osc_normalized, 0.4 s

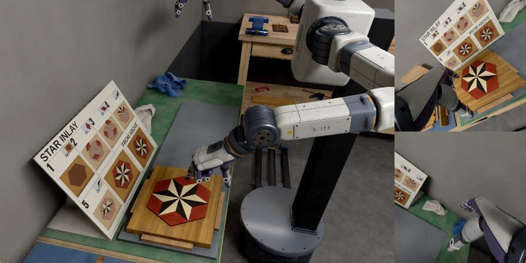R 515 70 444, 0 0 -100, 100 0 0, 96, tips 15 -12 123, 21 106 124, 4 106 125, -13 107 122, -28 104 102. L 365 591 170, 1 0 -100, -100 0 -1, 65, tips 15 8 124, 15 -100 126, 7 -44 74, -10 -40 66, -21 -39 59. Camera 305 1139 711, 13 -80 -58, -98 -19 4

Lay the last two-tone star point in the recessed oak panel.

[0.000, 0.000, 0.000, 0.000, 0.000, 0.000, -1.00, 0.000, 0.000, 0.000, 0.000, 0.000, 0.000, 0.000, 0.000, 0.000, 0.000, 0.000, 0.000, 0.000, 0.000, 0.000, -0.048, -0.001, 0.086, 0.001, 0.004, 0.003, -0.35, 0.000, 0.000, 0.000, 0.000, 0.000, 0.000, 0.000, 0.000, 0.000, 0.000, 0.000, 0.000, 0.000, 0.000, 0.000]
